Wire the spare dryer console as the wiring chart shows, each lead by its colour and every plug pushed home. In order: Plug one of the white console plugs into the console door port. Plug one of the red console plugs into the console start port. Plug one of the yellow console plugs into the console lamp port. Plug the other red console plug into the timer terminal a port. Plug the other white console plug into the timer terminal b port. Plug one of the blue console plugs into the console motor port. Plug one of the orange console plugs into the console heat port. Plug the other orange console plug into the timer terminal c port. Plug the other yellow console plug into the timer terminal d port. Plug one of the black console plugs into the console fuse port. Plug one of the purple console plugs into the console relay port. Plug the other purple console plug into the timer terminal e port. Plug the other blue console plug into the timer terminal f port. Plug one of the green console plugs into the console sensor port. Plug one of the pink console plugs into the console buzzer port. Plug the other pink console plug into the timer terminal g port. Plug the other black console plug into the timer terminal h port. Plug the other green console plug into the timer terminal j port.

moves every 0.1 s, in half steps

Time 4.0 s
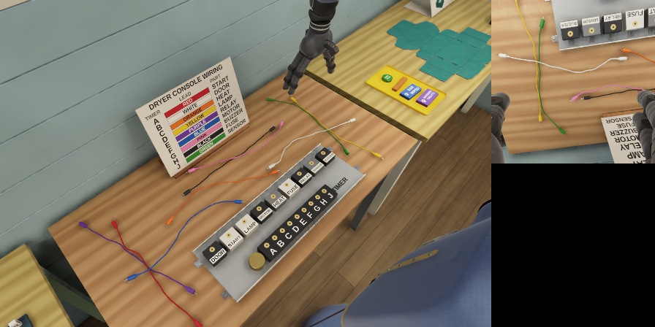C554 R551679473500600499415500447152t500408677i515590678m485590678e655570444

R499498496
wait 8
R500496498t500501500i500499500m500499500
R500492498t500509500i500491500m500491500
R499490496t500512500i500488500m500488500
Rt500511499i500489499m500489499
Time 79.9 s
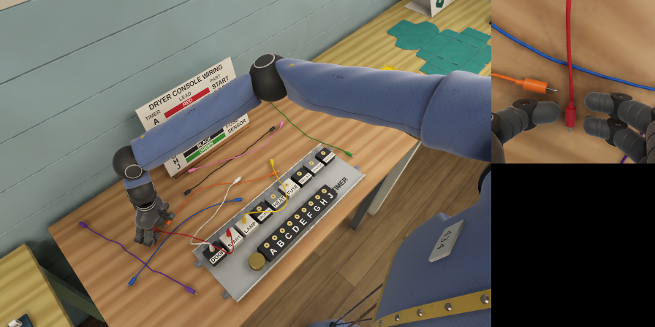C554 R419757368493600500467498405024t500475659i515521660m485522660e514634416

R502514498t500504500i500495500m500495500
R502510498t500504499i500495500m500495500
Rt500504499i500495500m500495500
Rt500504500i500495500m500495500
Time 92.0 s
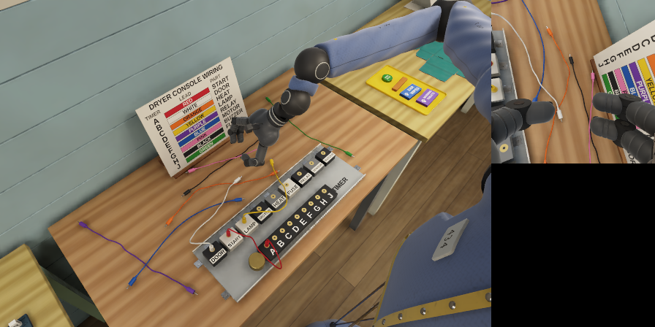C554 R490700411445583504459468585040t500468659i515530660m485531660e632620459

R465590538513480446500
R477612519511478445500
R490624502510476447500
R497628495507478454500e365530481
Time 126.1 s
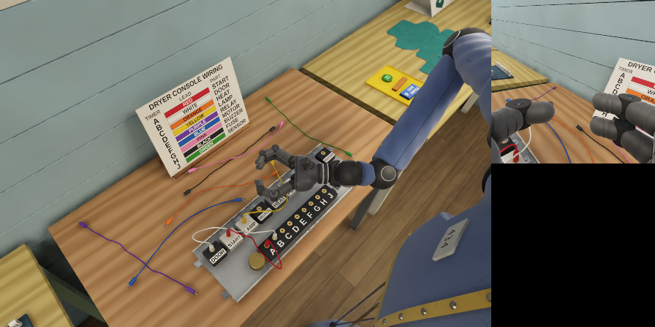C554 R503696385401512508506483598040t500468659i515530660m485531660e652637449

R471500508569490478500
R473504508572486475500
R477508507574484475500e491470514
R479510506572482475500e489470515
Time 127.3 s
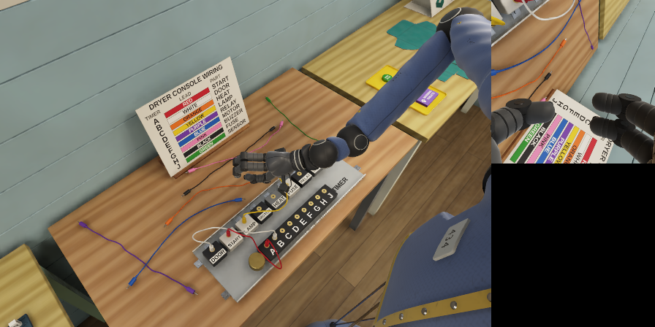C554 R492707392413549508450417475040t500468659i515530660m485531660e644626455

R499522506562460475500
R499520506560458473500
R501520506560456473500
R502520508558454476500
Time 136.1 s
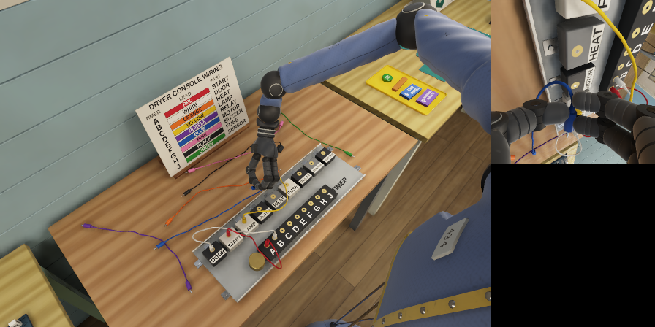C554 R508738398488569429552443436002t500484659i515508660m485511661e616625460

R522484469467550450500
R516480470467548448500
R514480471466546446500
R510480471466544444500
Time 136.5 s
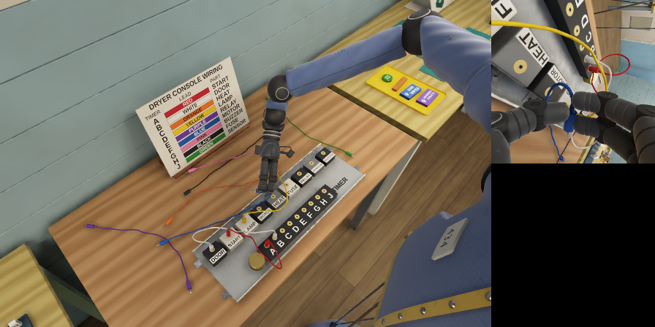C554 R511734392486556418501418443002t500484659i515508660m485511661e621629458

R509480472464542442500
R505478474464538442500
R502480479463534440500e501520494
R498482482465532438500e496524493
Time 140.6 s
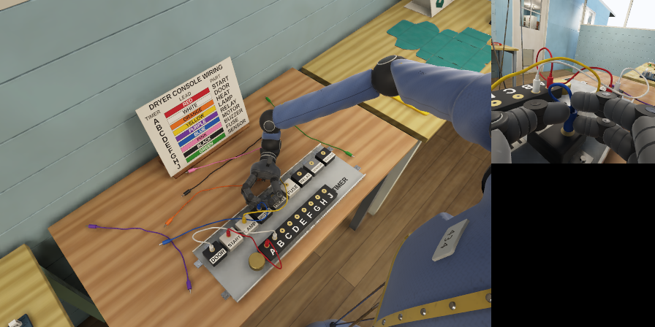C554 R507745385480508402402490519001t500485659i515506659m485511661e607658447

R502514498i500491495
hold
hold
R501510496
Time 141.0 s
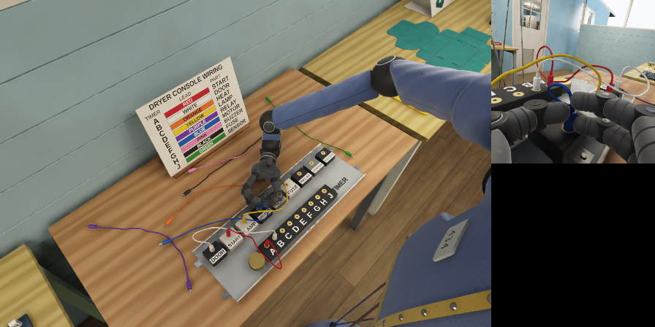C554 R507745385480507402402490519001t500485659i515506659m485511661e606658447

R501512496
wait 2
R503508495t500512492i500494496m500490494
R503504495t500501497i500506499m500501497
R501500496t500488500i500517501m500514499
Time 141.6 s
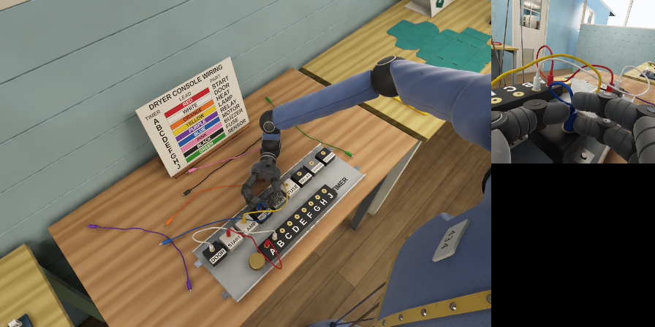C554 R507746385480508402402490519004t500484658i515509658m485512659e606658447

R502496498t500483500i500522501m500513499
R501492496t500484501i500519502m500517501
Rt500492500
Rt500498500i500504500
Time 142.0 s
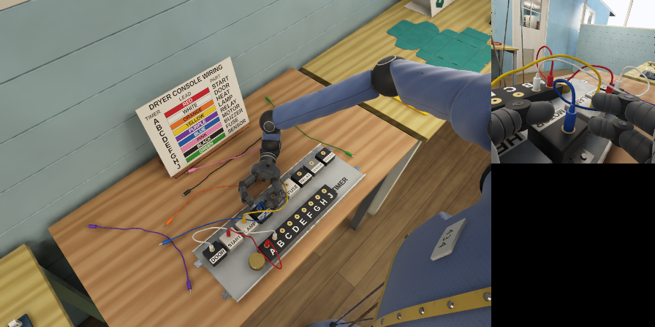C554 R507745385480508402402490519040t500467659i515530660m485529660e607658447

Rm500502500
R500496502
R493490518
R487480537502500500500
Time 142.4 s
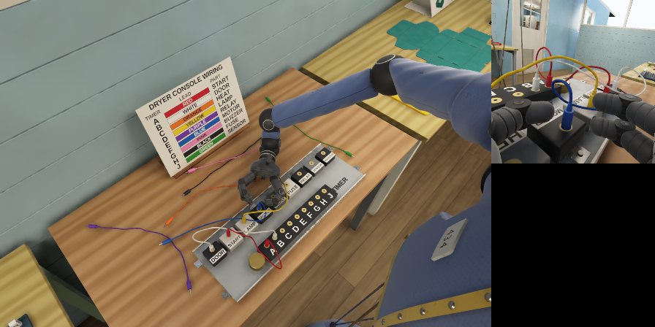C554 R506744388480508402402490519040t500468659i515530660m485530660e606657447

R483456546505500505500
R484428542511498512500
R493400526522496526500
R501380506532492538500
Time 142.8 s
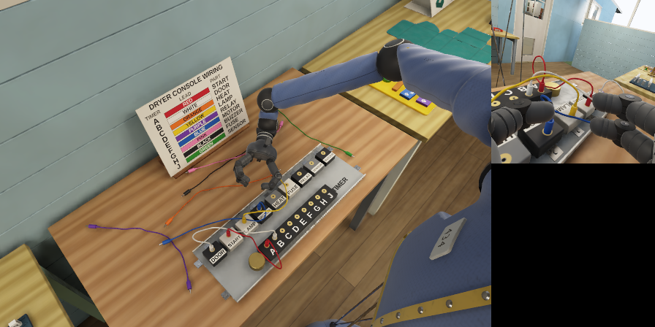C554 R503728396480516403404475515040t500468659i515530660m485530660e610648452

R499370494541488549500e568410533
R485376487546484554500e547412529
R454406477548478555500e499432523
R424440469548474555500
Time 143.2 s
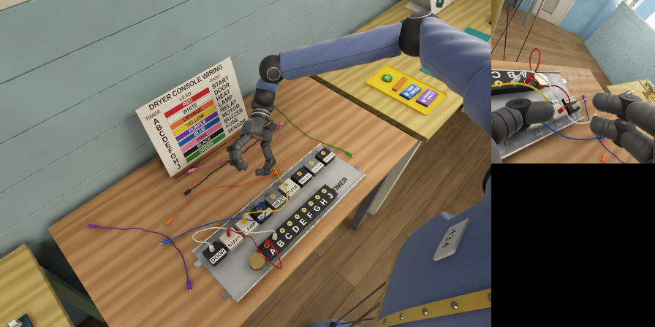C554 R497707393482541410422439488040t500468659i515530660m485530660e619630458

R403472467548468554500
R401492467547466552500
R403500467549462549500
R406500468548458547500
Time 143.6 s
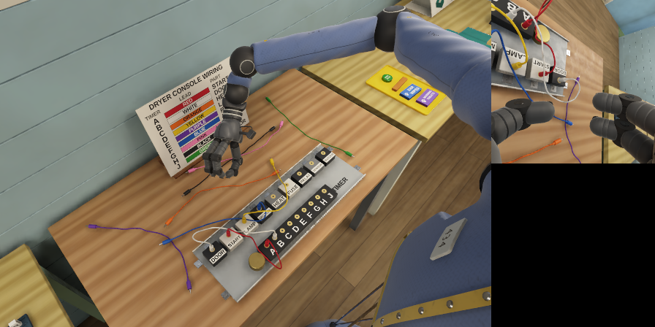C554 R476706387485563424458426447040t500468659i515531660m485530660e600627459

R406500468548454545500
R404502471549450541500
R401500473548446537500e363458479
R399502474548444533500e357454470
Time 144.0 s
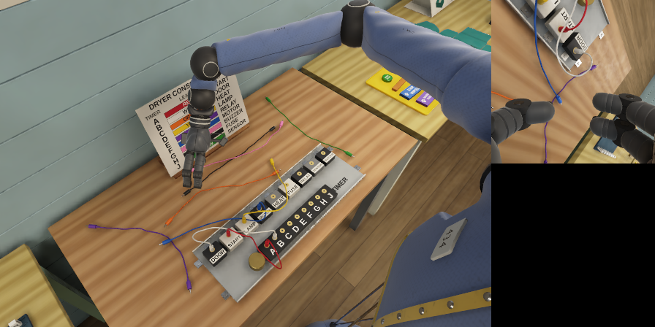C554 R455707383489582443505444418040t500468659i515531660m485530660e573621456

R399512474547442529500e353454459
R401528473546440525500
R418560480545438521500
R442592487542436516500
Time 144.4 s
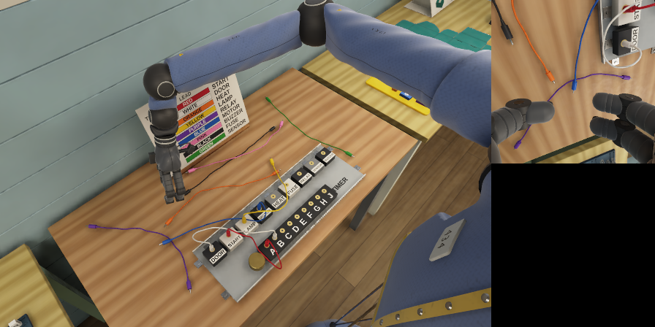C554 R436718379494594468552475418040t500468659i515531660m485530660e544613445

R467614497539438512500
R482622500537444509500
R490618500531454504500e432528445
R491606498523464501500e443530448
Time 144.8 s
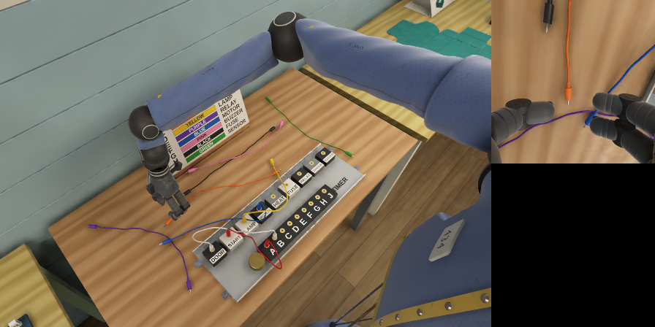C554 R431742380498599489581495441040t500468659i515531660m485530660e526616433

R495584497515478501500
R499560496
R504532497
hold
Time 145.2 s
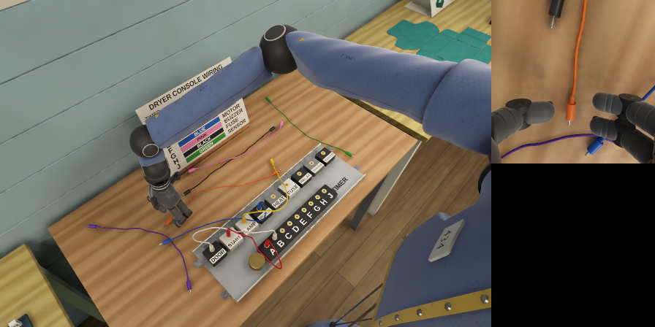C554 R430753380498600493585498447040t500468659i515531660m485530660e521621428

hold
hold
hold
hold
R499502496t500506500i500495500m500495500
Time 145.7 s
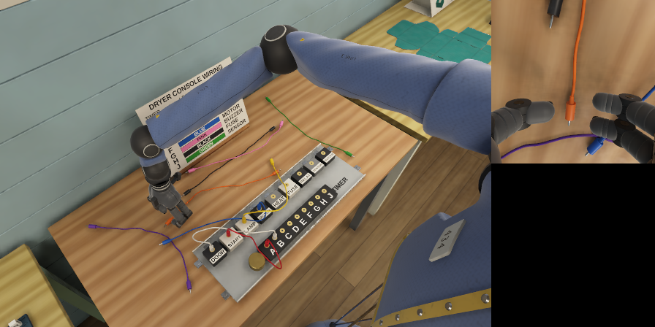C554 R430753380498600493584498446040t500468659i515530660m485530660e521622428

R499506496502502500500
R499508496502504500500i500495500m500495500
R499510496t500503500i500495500m500495500
R499514496500502500500i500495500m500495500
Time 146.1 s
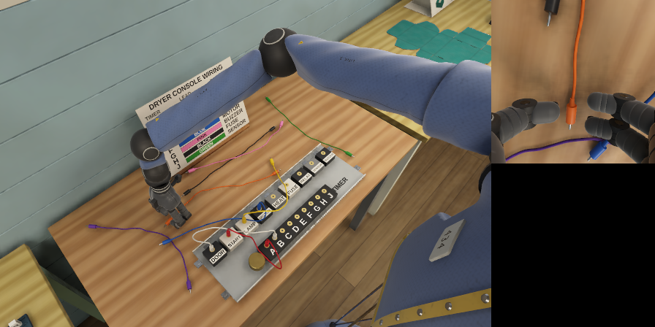C554 R430756380498600493583498445027t500474659i515524660m485524660e521623427

R500516498500502500500t500502500i500495500m500495500
R502514498t500503500i500495500m500495500
R502510498t500504500i500495500m500495500
R502504498t500504499i500495500m500495500
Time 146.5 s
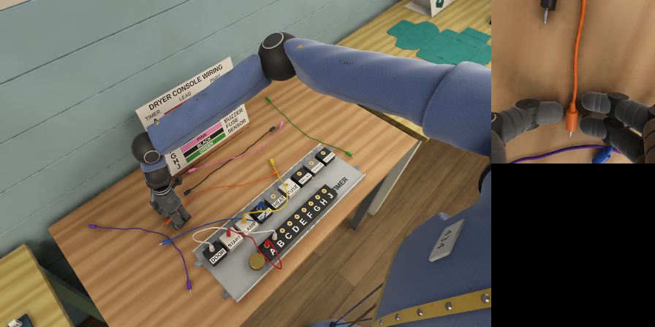C554 R430759380498600493583498444017t500478659i515518660m485518660e520625426

R502500498t500504499i500495500m500495500
Rt500504500i500495500m500495500
Rt500504500i500495500m500495500
Rt500504500i500495500m500495500
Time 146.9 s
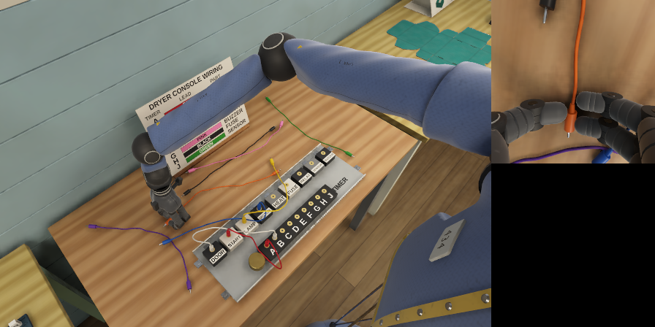C554 R430759380498600493583498444007t500482659i515512660m485512660e520625426

Rt500499500i500495500m500500499
Rt500499500i500495500m500501500
Ri500495500
Ri500494500
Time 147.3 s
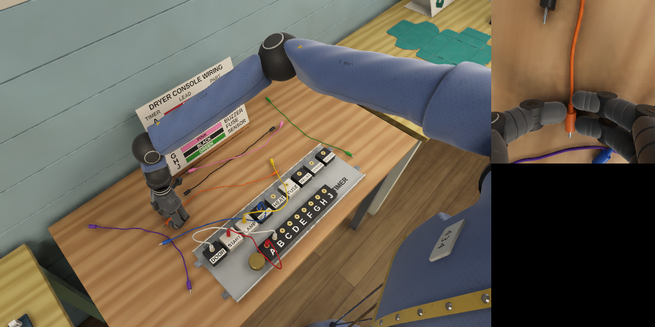C554 R430759380498600493583498444006t500481659i515507661m485513660e520625426

Rt500503499i500499499m500499500
Rt500505498i500498498m500497499
Rt500506497i500498497m500496498
Rt500504498i500498498
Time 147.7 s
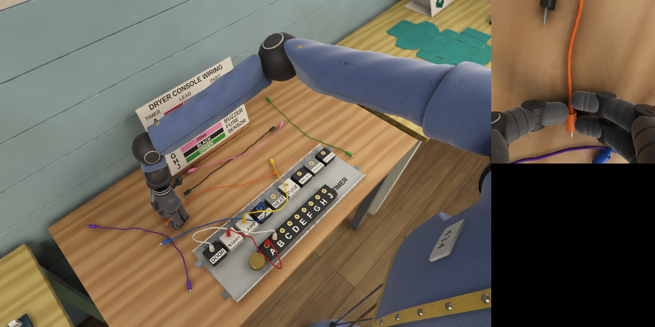C554 R430759380498600493583498444004t500483658i515506660m485513660e520625426

hold
R502494498i500498499
R502480498
R502458498
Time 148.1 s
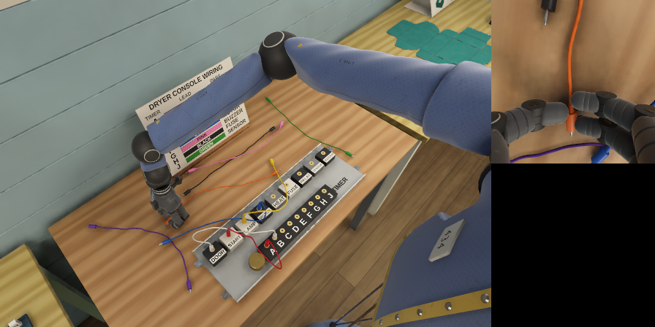C554 R430757380498600493583498444004t500483658i515507660m485513660e521625426

R502430498498504500500
R503408495496510501500
R505388493492518500500e522454530
R508378490485526499500e530452535
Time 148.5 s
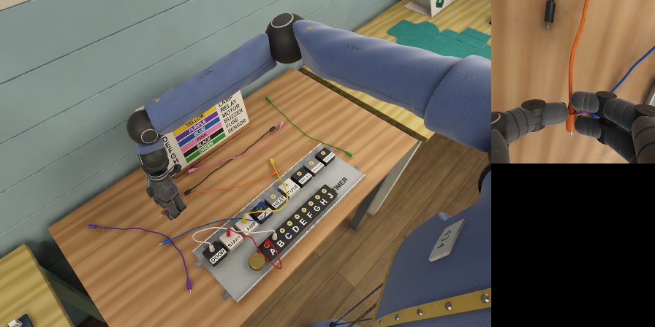C554 R431737379496599489577496436004t500483658i515507660m485513660e525616432

R508370490481534496500e536458536
R509372486478538494500e535456534
R509370482476540493500e533434532
R508370480474542491500e535442530
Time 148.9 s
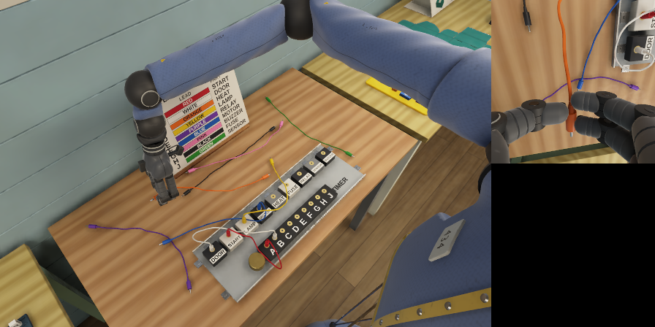C554 R432710376494597475556483419004t500483658i515507660m485513660e533605440

R505366476471544490500e538466527
R507368474469546488500e536482525
R505368473468548484500e531460522
R505372473468546482500e531450520
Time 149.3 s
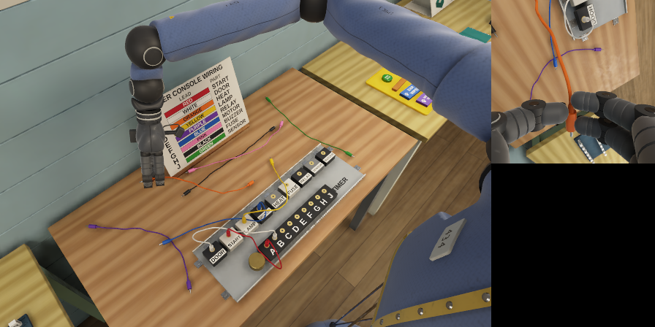C554 R433682371491590458524461411004t500483658i515507660m485513660e541596446

R507388476472540483500
R515414483474532485500
R524462495476528484500
R534512505478526484500
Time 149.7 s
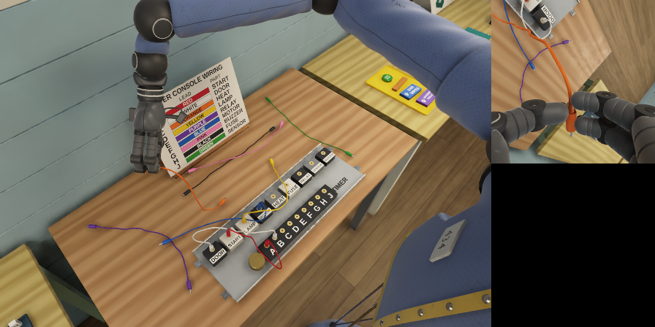C554 R437669369489583446497445416004t500483658i515507660m485513660e549593450

R541556510474532481500
R546578513469538476500
R557588517463540471500
R568582521463542467500e596584519
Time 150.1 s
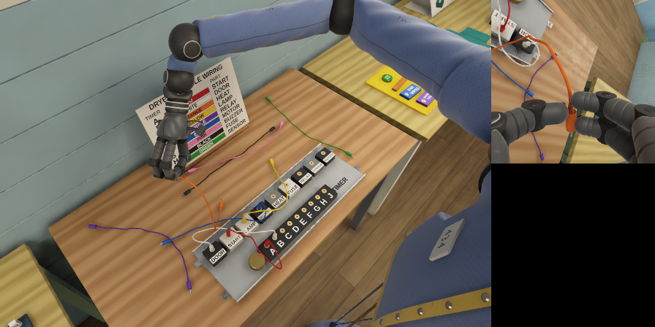C554 R448685372487571431464432436004t500483658i515507660m485513660e564610455

R582570524462540463500
R593554528461538461500
R604538530461536461500
R608524531461532459500
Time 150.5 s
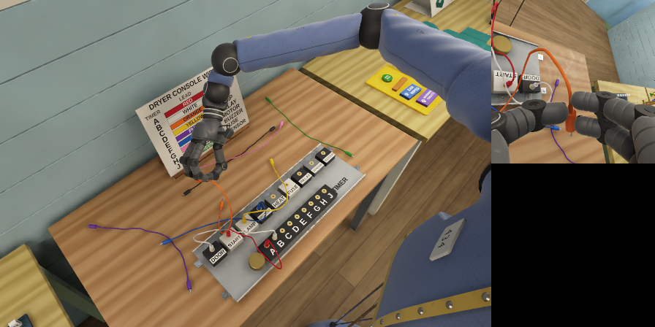C554 R468695378484554418431434470003t500483658i515506660m485512660e588624458

R611512532461528459500t500504499i500497499
R609510535463524457500t500505498i500497498m500496498
R609508535463520459500i500496498e600504500
R609512535463518459500t500506497m500495498e591498498
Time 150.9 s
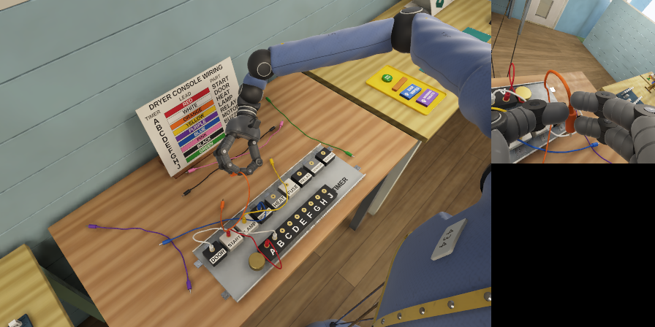C554 R491697386482536408411455500003t500484659i515506660m485512660e613628459

R610522537465514460500
R605536536468512462500i500496498
R595556534470510463500m500494498
R580578531472506465500
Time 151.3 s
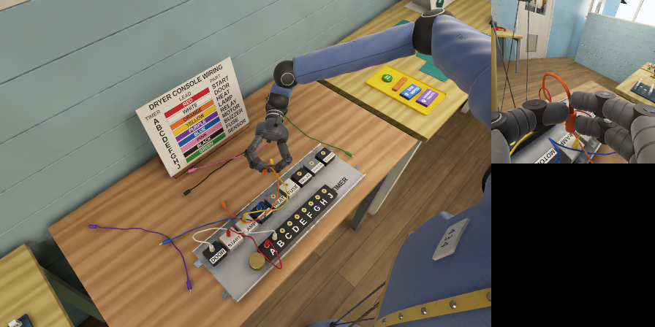C554 R513706394481519404403484516002t500484659i515506660m485512661e629629457

R555602521473504469500t500506497
R531616514478502472500
R513614505485502478500
R502600500491500487500e416544491
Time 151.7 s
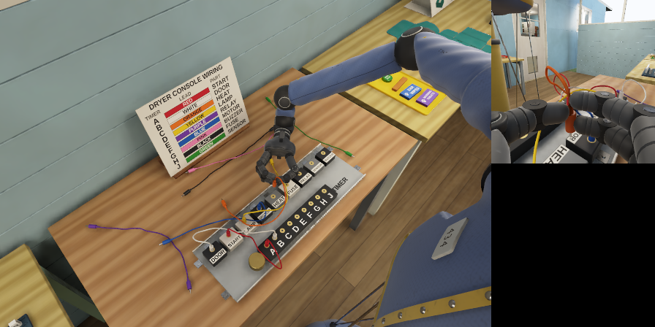C554 R519729398481508402402505520002t500484659i515505660m485512661e621640455

R499578494
R497552495
R499524496502500500500
R501506496
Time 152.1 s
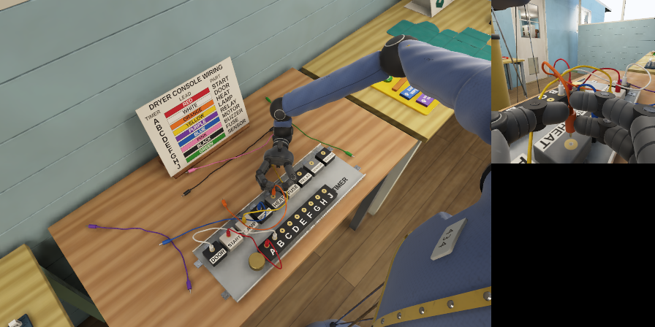C554 R519739398481507402402506519002t500484659i515505660m485512661e611645453

hold
hold
hold
hold
hold
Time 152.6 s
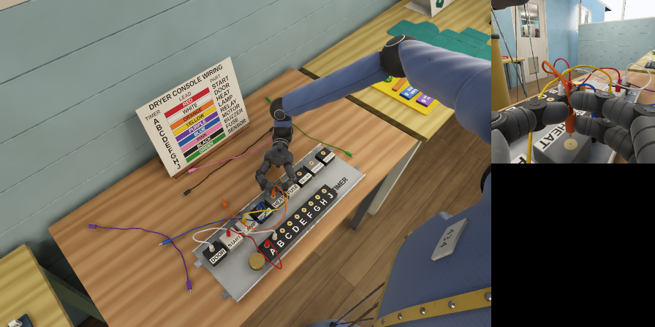C554 R519740398481507402402506519002t500484659i515505660m485512661e611645453

hold
R501496494
hold
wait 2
R502498500502500500500
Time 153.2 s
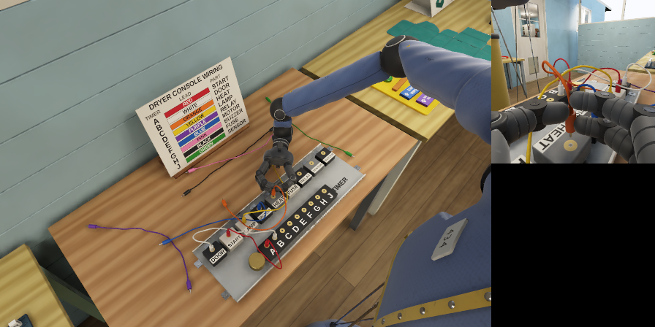C554 R519739397481507402402506519002t500484659i515505660m485512661e612645453

R503498504504500499500
R503498505506500501500
R503498504
R502498500502500500500
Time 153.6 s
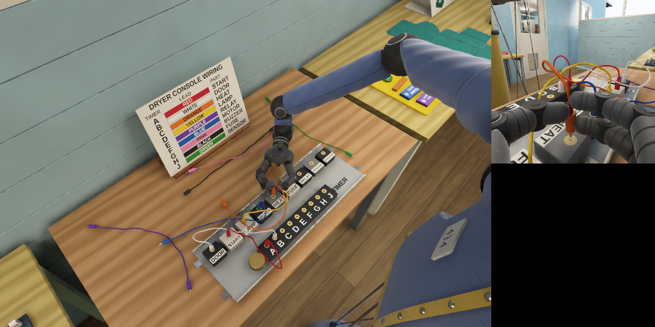C554 R519740399481510402402505519002t500484659i515505660m485512661e612644453

R499500496
R499504496
R501504494
R500504492
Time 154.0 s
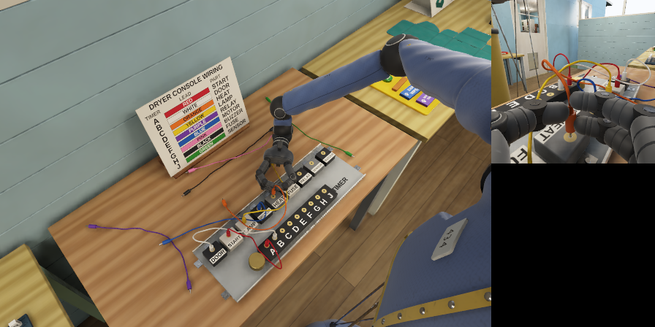C554 R519741399481510402402506519002t500484659i515505660m485512661e612645453

R500504492
R501504496
R502504498
R502504498
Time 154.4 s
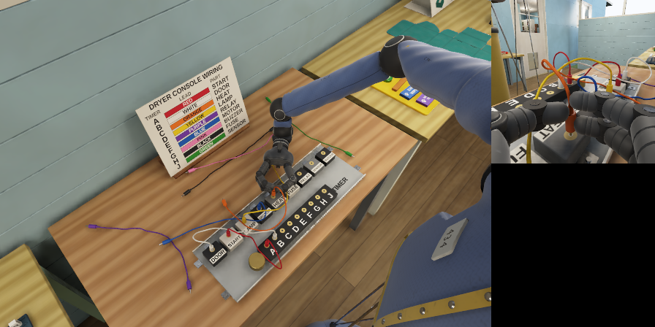C554 R519742398481510402402506519002t500484659i515505660m485512661e611645453

hold
hold
hold
R502504498t500510494i500493496m500491495
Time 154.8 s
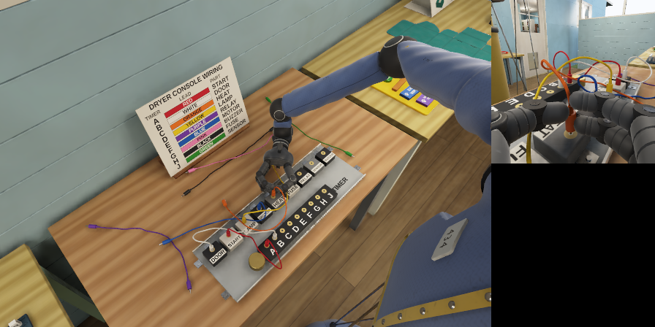C554 R519743399481510402402505519002t500484659i515505660m485512661e610645453

R502508498t500514492i500490494m500488493
R499510496
R501510496t500514491
R502512498i500491495m500488493
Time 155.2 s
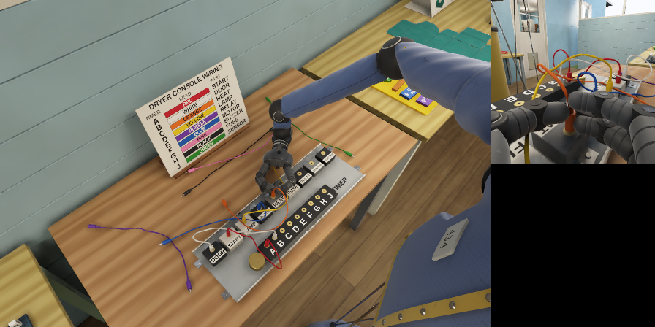C554 R519744399481510402402506519001t500484659i515504659m485512661e609646452

R504514497
R504514497t500515491
hold
Ri500490494m500487493
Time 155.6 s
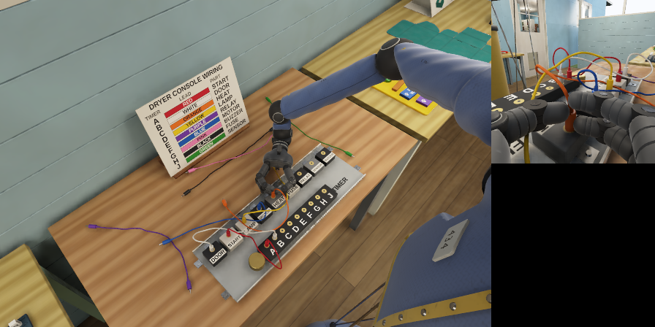C554 R519745398481510402402506519001t500484659i515504660m485512661e608647452

hold
hold
R502508498
R502510498
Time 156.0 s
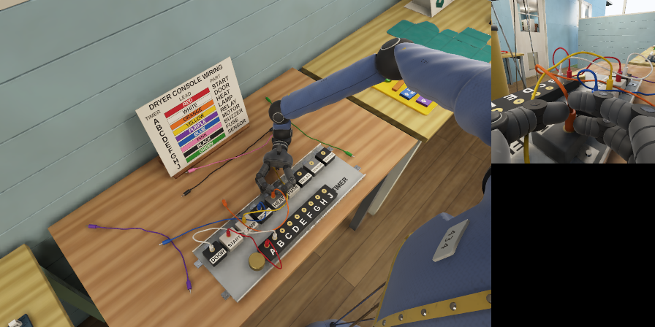C554 R519745398481510402402506519001t500484659i515503660m485511661e608647452

hold
hold
R504506497t500514491i500492494m500488493
R504504499t500506495i500502498m500497496
R504500499t500493499i500516500m500510499
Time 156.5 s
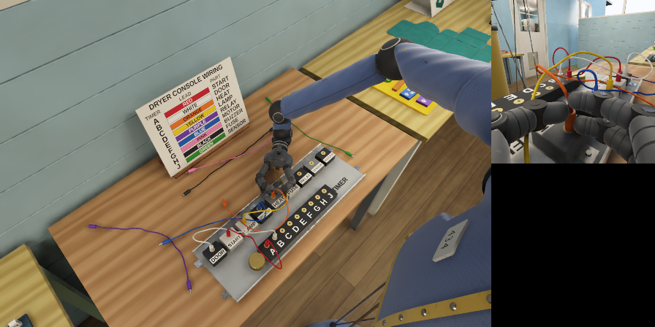C554 R519745398481511402402506519001t500484659i515504660m485511661e608647452

R502496498t500485499i500521500m500513499
Rt500483501i500518501m500518501
R501494496t500489501i500515501
Rt500496500
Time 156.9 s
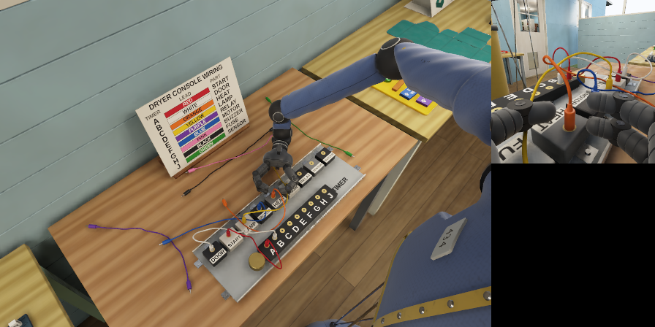C554 R519745399481511402402506519036t500468659i515526660m485528660e609647452

Ri500505500
hold
Rt500501500
hold
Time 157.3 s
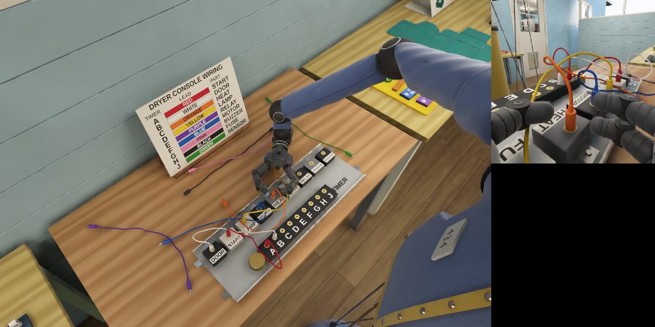C554 R519745399481510402402506519040t500467659i515531660m485531660e609647452

R504498497
hold
hold
hold
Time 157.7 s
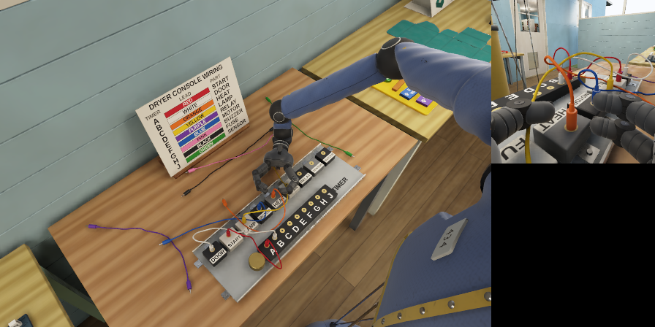C554 R520745399481510402402506519040t500468659i515531660m485531660e609646452

R493490518
R487476537502500500500
R485446544507500503500
R489418535513498505500
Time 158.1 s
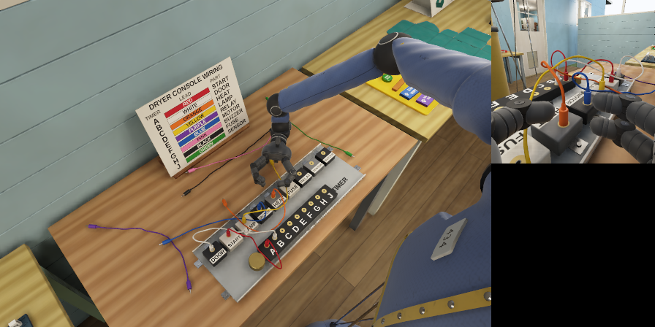C554 R517740406481512403402505520040t500468659i515531660m485531660e607642454

R496396519526496509500e564424526
R502388502537496513500e591416524
R489382488548494517500e586410519
R470382475559490519500e560418514
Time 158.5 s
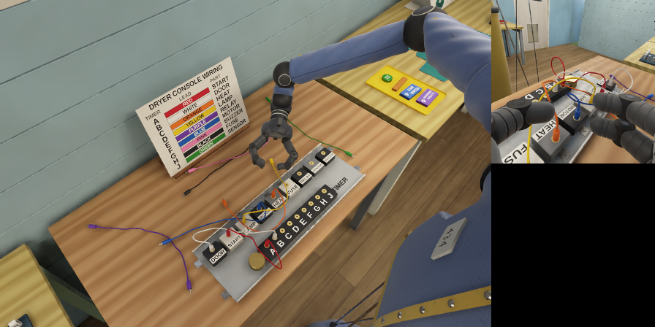C554 R516718408482535408402491516040t500468659i515531660m485531660e625624459

R435406460565486519500e509440513
R404446448569482519500e449468512
R386484442571478516500e396490511
R384506444572474514500
